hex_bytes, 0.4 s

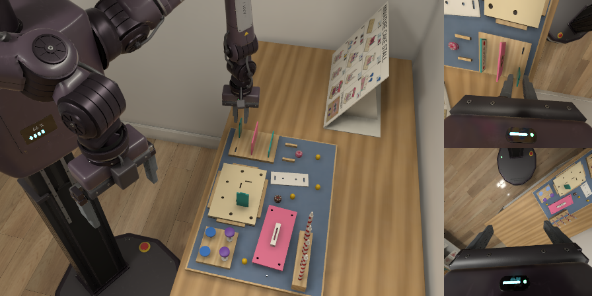R -176 594 402, 0 100 0, 70 0 72, 110. L 39 994 968, 0 100 0, -99 0 12, 20. Base. Camera 1114, -2 76 65, 100 2 0

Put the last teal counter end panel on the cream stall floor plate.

80080080080080080000072381C8667F8803925D13800800800
